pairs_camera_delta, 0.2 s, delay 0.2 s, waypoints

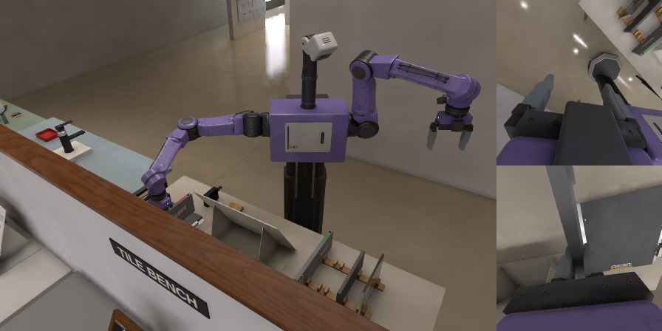R -353 226 1444, 6 82 56, -80 -29 52, 20. L 689 -70 1197, 7 83 56, -99 -1 13, 94. Base. Camera 1157, -6 -83 -56

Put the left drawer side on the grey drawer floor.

R: position x=+6 y=+53 z=+36 rotation rx=+0.0 ry=-0.4 rz=-0.5 grip=-20 | L: position x=+0 y=+0 z=-1
